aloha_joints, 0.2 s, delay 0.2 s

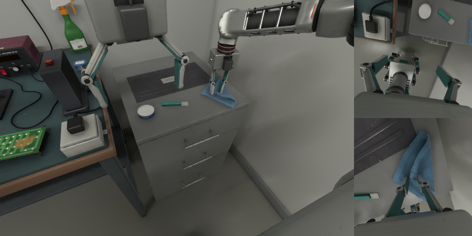R joints -50 136 53 76 136 -86 60, 695 -417 788, 0 0 -100, -19 -98 0, 28. L joints 140 1 -89 85 -98 115 -133, 491 -65 1018, 0 0 -100, 0 -100 0, 144. Torso joints 148. Camera 225 -30 1225, 63 -26 -73, -38 -93 0
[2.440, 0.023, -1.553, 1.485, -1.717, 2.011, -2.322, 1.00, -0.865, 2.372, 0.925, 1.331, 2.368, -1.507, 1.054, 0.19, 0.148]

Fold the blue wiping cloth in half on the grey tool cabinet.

[2.439, 0.023, -1.553, 1.484, -1.717, 2.011, -2.322, 1.00, -0.866, 2.353, 0.921, 1.326, 2.365, -1.507, 1.031, 0.08, 0.148]
